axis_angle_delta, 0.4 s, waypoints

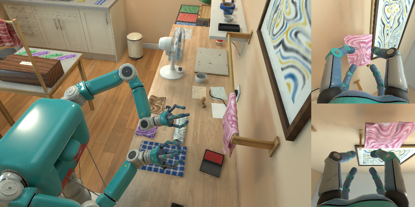R 634 15 1231, 88 1 47, -34 70 63, 47, tips 0 -31 123, 31 0 123, 0 30 123, -30 0 123. L 634 236 1233, 88 1 48, -35 71 62, 52, tips 0 33 123, 33 0 123, 0 -33 123, -33 0 123. Base. Camera 654 -517 2011, -15 71 -69, 98 21 -1

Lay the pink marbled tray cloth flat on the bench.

right position: 0.8 0.0 -0.4; rotation: 0.01 1.00 -0.03 0.4; gripper: 4.7; thumb: 0.0 0.0 0.0; index: 0.0 0.0 0.0; ring: 0.0 0.0 0.0
left position: 0.8 0.0 -0.5; rotation: -0.01 1.00 0.02 0.4; gripper: 5.2; thumb: 0.0 0.0 0.0; index: 0.0 0.0 0.0; middle: 0.0 0.0 0.0; ring: 0.0 0.0 0.0
base: 7.4 0.0 0.4
